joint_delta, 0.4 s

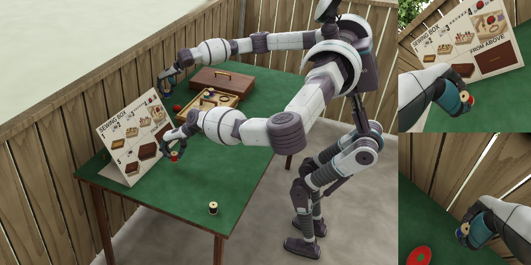R joints 99 13 -81 61 47 -59 46, 955 62 76, 0 -1 -100, 98 17 0, 24, tips 21 33 153, 30 80 155, 6 75 154. L joints 82 89 -77 113 47 -45 59, 618 554 83, 1 0 -100, -97 -26 -1, 24, tips 21 -35 153, 30 -81 155, 6 -77 154. Torso joints 450. Base. Camera -83 1699 1158, 37 -73 -58, -89 -45 1

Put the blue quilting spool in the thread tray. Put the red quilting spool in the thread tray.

R525516504540517465507485t500509498i500495499m500497499 L519488536571513417505485t502488497i500508498m500501500 B500500500
